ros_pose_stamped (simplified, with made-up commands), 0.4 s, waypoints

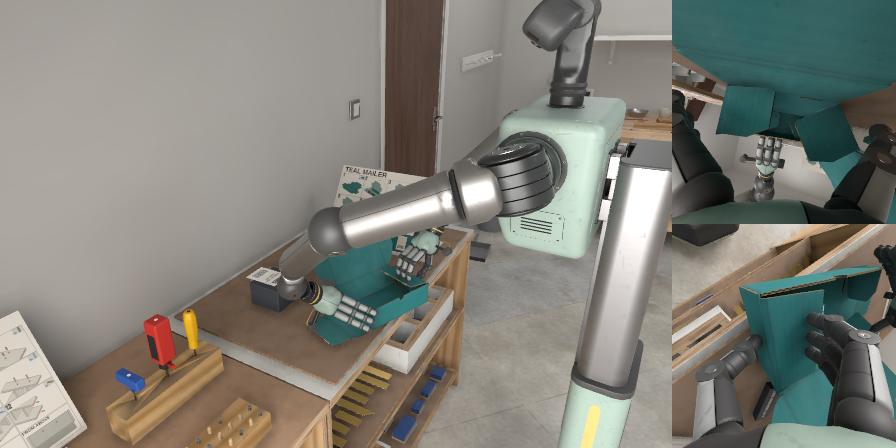R 440 -140 904, 19 49 -85, 26 81 53, 50, tips 0 -35 145, 23 33 147, 0 33 147, -23 33 147. L 529 64 865, -31 -73 -61, 94 -32 -10, 126, tips 0 102 125, 23 -102 129, 0 -102 129, -23 -102 128. Base. Camera -132 1039 1654, 54 -74 -40, -82 -58 -3
right_pose: {position: {x: 0.4401, y: -0.1400, z: 0.9040}, orientation: {x: 0.151, y: 0.949, z: 0.269, w: 0.057}}
right_gripper: {position: 0.0500}
right_thumb: {thumb_x: 0.0000, thumb_y: -0.0345, thumb_z: 0.1450}
right_index: {index_x: 0.0230, index_y: 0.0335, index_z: 0.1466}
right_middle: {middle_x: 0.0000, middle_y: 0.0332, middle_z: 0.1465}
right_ring: {ring_x: -0.0230, ring_y: 0.0327, ring_z: 0.1469}
left_pose: {position: {x: 0.5287, y: 0.0640, z: 0.8653}, orientation: {x: 0.717, y: 0.541, z: -0.381, w: 0.218}}
left_gripper: {position: 0.1261}
left_thumb: {thumb_x: 0.0000, thumb_y: 0.1020, thumb_z: 0.1249}
left_index: {index_x: 0.0230, index_y: -0.1023, index_z: 0.1285}
left_middle: {middle_x: 0.0000, middle_y: -0.1016, middle_z: 0.1290}
left_ring: {ring_x: -0.0230, ring_y: -0.1024, ring_z: 0.1285}
base: {forward: 0.0000, left: 0.0000, turn_left: 0.000}

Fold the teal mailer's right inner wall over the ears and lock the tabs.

right_pose: {position: {x: 0.4400, y: -0.1418, z: 0.8991}, orientation: {x: 0.151, y: 0.951, z: 0.262, w: 0.059}}
right_gripper: {position: 0.0489}
right_thumb: {thumb_x: 0.0000, thumb_y: -0.0334, thumb_z: 0.1445}
right_index: {index_x: 0.0230, index_y: 0.0215, index_z: 0.1454}
right_ring: {ring_x: -0.0230, ring_y: 0.0328, ring_z: 0.1469}
left_pose: {position: {x: 0.5228, y: 0.0466, z: 0.8626}, orientation: {x: 0.717, y: 0.541, z: -0.381, w: 0.218}}
left_thumb: {thumb_x: 0.0000, thumb_y: 0.1024, thumb_z: 0.1245}
left_index: {index_x: 0.0230, index_y: -0.1023, index_z: 0.1286}
left_middle: {middle_x: 0.0000, middle_y: -0.1022, middle_z: 0.1287}
left_ring: {ring_x: -0.0230, ring_y: -0.1027, ring_z: 0.1282}
